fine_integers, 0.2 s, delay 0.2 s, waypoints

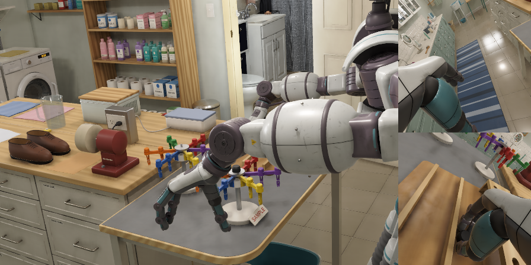R 583 -608 31, 0 1 -100, 42 91 1, 23, tips 21 34 154, 33 76 155, 9 78 155. L 423 601 335, 0 0 -100, -100 0 0, 119, tips 21 14 152, 30 -130 154, 6 -130 154. Base. Camera 2 1582 952, 35 -87 -35, -94 -33 -9
58346,-60750,3084,-6793,-30639,-101,2320,2145,3367,15358,3348,7647,15495,873,7806,15507,42304,60083,33548,-22220,22208,17,11900,2149,1358,15193,2991,-12966,15358,582,-13019,15446,0,0,0

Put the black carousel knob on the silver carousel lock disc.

58441,-60634,6842,-6964,-30615,-87,589,2235,4712,15073,3345,7306,15398,872,7128,15312,42303,60066,33539,-22229,22210,8,11900,2149,1358,15193,2991,-12965,15358,582,-13018,15446,34,48,-2
